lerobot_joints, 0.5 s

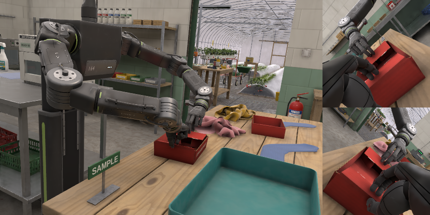R joints 59 37 -72 74 116 -61 -76, 527 -92 58, -2 24 -97, -7 97 24, 12, tips 14 30 101, 19 55 103, 5 55 102, -8 33 53, -17 33 48. L joints 68 44 -94 81 141 -42 -86, 516 97 52, 3 -35 -94, -6 93 -35, 65, tips 13 0 104, 20 -78 105, 5 -76 105, -8 -34 56, -18 -33 50. Torso joints 746. Base. Camera 863 -898 394, -43 87 -23, 89 46 8
{"right_j1.pos": 58.8, "right_j2.pos": 36.5, "right_j3.pos": -71.8, "right_j4.pos": 74.3, "right_j5.pos": 116.1, "right_j6.pos": -61.1, "right_j7.pos": -75.8, "right_grip.pos": 15, "right_thumb_x.pos": 13.6, "right_thumb_y.pos": 29.9, "right_thumb_z.pos": 101.3, "right_index_x.pos": 19.4, "right_index_y.pos": 54.8, "right_index_z.pos": 103.4, "right_middle_x.pos": 5.2, "right_middle_y.pos": 54.7, "right_middle_z.pos": 102.2, "right_ring_x.pos": -7.9, "right_ring_y.pos": 33.4, "right_ring_z.pos": 52.8, "right_little_x.pos": -17.4, "right_little_y.pos": 32.7, "right_little_z.pos": 47.9, "left_j1.pos": 68.0, "left_j2.pos": 44.1, "left_j3.pos": -93.6, "left_j4.pos": 81.1, "left_j5.pos": 140.9, "left_j6.pos": -42.3, "left_j7.pos": -86.4, "left_grip.pos": 80, "left_thumb_x.pos": 13.0, "left_thumb_y.pos": 0.0, "left_thumb_z.pos": 104.2, "left_index_x.pos": 19.9, "left_index_y.pos": -78.4, "left_index_z.pos": 105.3, "left_middle_x.pos": 5.1, "left_middle_y.pos": -76.4, "left_middle_z.pos": 105.1, "left_ring_x.pos": -8.1, "left_ring_y.pos": -33.9, "left_ring_z.pos": 55.6, "left_little_x.pos": -17.8, "left_little_y.pos": -32.5, "left_little_z.pos": 50.2, "t1.pos": 745.7, "forward.pos": 0.0, "left.pos": 0.0, "turn_left.pos": 0.0}

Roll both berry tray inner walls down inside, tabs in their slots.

{"right_j1.pos": 65.0, "right_j2.pos": 34.7, "right_j3.pos": -80.7, "right_j4.pos": 76.4, "right_j5.pos": 104.7, "right_j6.pos": -60.0, "right_j7.pos": -64.5, "right_grip.pos": 23, "right_thumb_x.pos": 13.5, "right_thumb_y.pos": 26.1, "right_thumb_z.pos": 102.9, "right_index_x.pos": 19.3, "right_index_y.pos": 57.3, "right_index_z.pos": 104.2, "right_middle_x.pos": 5.1, "right_middle_y.pos": 57.1, "right_middle_z.pos": 104.2, "right_ring_x.pos": -8.0, "right_ring_y.pos": 33.5, "right_ring_z.pos": 51.3, "right_little_x.pos": -18.1, "right_little_y.pos": 33.8, "right_little_z.pos": 45.5, "left_j1.pos": 68.3, "left_j2.pos": 43.4, "left_j3.pos": -94.6, "left_j4.pos": 80.2, "left_j5.pos": 140.0, "left_j6.pos": -42.5, "left_j7.pos": -85.6, "left_grip.pos": 62, "left_thumb_x.pos": 13.0, "left_thumb_y.pos": 0.1, "left_thumb_z.pos": 104.2, "left_index_x.pos": 19.9, "left_index_y.pos": -78.2, "left_index_z.pos": 105.5, "left_middle_x.pos": 4.7, "left_middle_y.pos": -61.8, "left_middle_z.pos": 105.3, "left_ring_x.pos": -8.1, "left_ring_y.pos": -33.9, "left_ring_z.pos": 55.7, "left_little_x.pos": -17.6, "left_little_y.pos": -32.5, "left_little_z.pos": 50.3, "t1.pos": 744.7, "forward.pos": -0.1, "left.pos": 0.1, "turn_left.pos": 0.1}
